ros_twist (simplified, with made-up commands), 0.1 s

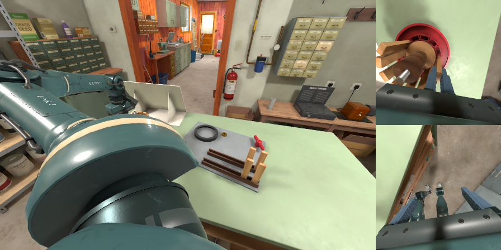R 379 -171 1079, 0 0 -100, 0 -100 0, 110. L 52 705 1002, 0 0 -100, -88 -48 1, 10. Base. Head 63 35. Camera 70 78 1389, 37 72 -58, 89 -46 0

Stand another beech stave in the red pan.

right_twist: {linear: {x: 0.000, y: 0.000, z: 0.000}, angular: {x: 0.00, y: 0.00, z: 0.00}}
right_gripper: {position: 0.110}
left_twist: {linear: {x: -0.002, y: -0.004, z: -0.017}, angular: {x: 0.00, y: 0.00, z: 0.00}}
left_gripper: {position: 0.000}
cmd_vel: {linear: {x: 0.000, y: 0.000}, angular: {z: 0.00}}
head: {pan: 0.00, tilt: 0.00}
